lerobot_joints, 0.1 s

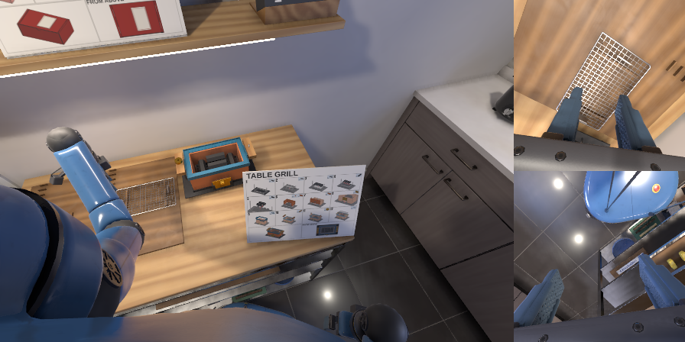R joints -1 -44 143 0 -99 1, 175 -214 988, 0 0 -100, 0 100 0, 94. L joints 52 30 85 1 -114 -90, 399 623 1065, 1 0 -100, 61 79 1, 42. Torso joints 822. Base. Camera 101 18 1739, 57 14 -81, 24 -97 0
{"right_j1.pos": -0.7, "right_j2.pos": -43.9, "right_j3.pos": 142.9, "right_j4.pos": 0.2, "right_j5.pos": -99.0, "right_j6.pos": 0.7, "right_grip.pos": 100, "left_j1.pos": 52.1, "left_j2.pos": 29.6, "left_j3.pos": 85.2, "left_j4.pos": 0.5, "left_j5.pos": -114.3, "left_j6.pos": -89.9, "left_grip.pos": 45, "t1.pos": 822.0, "forward.pos": 0.0, "left.pos": 0.0, "turn_left.pos": 0.0}

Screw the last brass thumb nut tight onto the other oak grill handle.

{"right_j1.pos": -0.7, "right_j2.pos": -43.9, "right_j3.pos": 142.9, "right_j4.pos": 0.2, "right_j5.pos": -99.0, "right_j6.pos": 0.7, "right_grip.pos": 100, "left_j1.pos": 57.7, "left_j2.pos": 30.4, "left_j3.pos": 84.1, "left_j4.pos": 0.0, "left_j5.pos": -114.2, "left_j6.pos": -74.6, "left_grip.pos": 45, "t1.pos": 822.0, "forward.pos": 0.0, "left.pos": -0.1, "turn_left.pos": 0.0}
